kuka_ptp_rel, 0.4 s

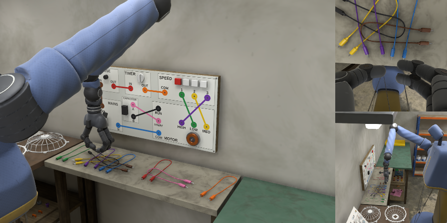R joints 118 11 -128 115 -50 11 -82, 637 29 924, 0 0 -100, 3 -100 0, 20, tips 0 -22 158, 15 21 160, -15 21 160. Torso joints 700. Base. Camera -398 -933 1526, 83 48 -29, 50 -87 -1

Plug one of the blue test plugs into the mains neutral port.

PTP_REL {A1 -2.96, A2 2.70, A3 -0.83, A4 -0.49, A5 0.45, A6 -3.36, A7 1.01}
GRIP(20.1)
SET_torso({t1 -1.4})
